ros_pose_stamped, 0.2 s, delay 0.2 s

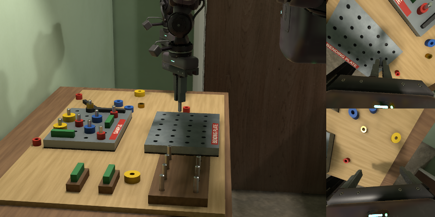R 444 -335 119, 0 0 -100, 50 -87 0, 110. L 398 -78 99, 0 1 -100, 63 -78 -1, 8. Base. Camera 297 1242 523, 11 -94 -33, -99 -11 0
right_pose: {position: {x: 0.4439, y: -0.3351, z: 0.1188}, orientation: {x: 0.966, y: 0.258, z: -0.001, w: 0.000}}
right_gripper: {position: 0.1100}
left_pose: {position: {x: 0.3979, y: -0.0781, z: 0.0987}, orientation: {x: -0.943, y: -0.332, z: 0.000, w: 0.004}}
left_gripper: {position: 0.0084}
base: {forward: 0.0000, left: 0.0000, turn_left: 0.000}

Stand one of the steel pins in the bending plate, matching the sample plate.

right_pose: {position: {x: 0.4438, y: -0.3346, z: 0.1190}, orientation: {x: 0.966, y: 0.258, z: -0.001, w: 0.001}}
left_pose: {position: {x: 0.4037, y: -0.1014, z: 0.0850}, orientation: {x: -0.943, y: -0.333, z: -0.001, w: 0.001}}
left_gripper: {position: 0.0003}
base: {forward: 0.0000, left: 0.0001, turn_left: 0.000}
